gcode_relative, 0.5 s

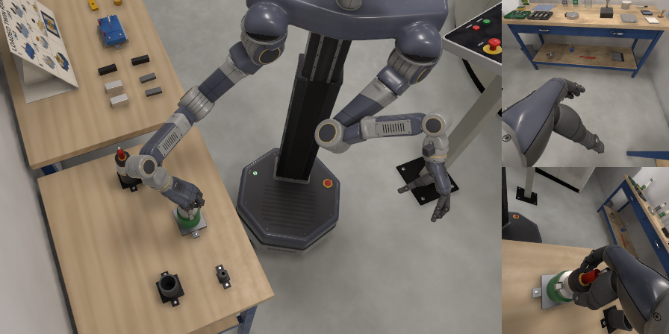R 437 -383 974, 0 -1 -100, 6 100 -1, 46, tips 15 16 124, 24 77 125, 6 77 126, -10 40 66, -22 39 59. L 426 286 1154, 40 -38 -83, -56 -82 10, 96, tips 15 12 123, 21 -106 124, 4 -106 125, -13 -107 122, -28 -104 102. Base. Camera 1043 -180 2366, -48 -1 -88, -13 99 6

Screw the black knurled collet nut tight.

T1 G91 G1 X0.1 Y0.2 Z0.2 A0.1 B0.0 C1.8 S26.8
T1 M100 (thumb) 3.6 37.9 -12.9
T1 M100 (index) -1.9 -17.6 -4.7
T1 M100 (middle) -1.2 -17.2 -6.6
T1 M100 (ring) 0.0 0.0 -3.1
T1 M100 (little) 0.5 0.1 -1.3
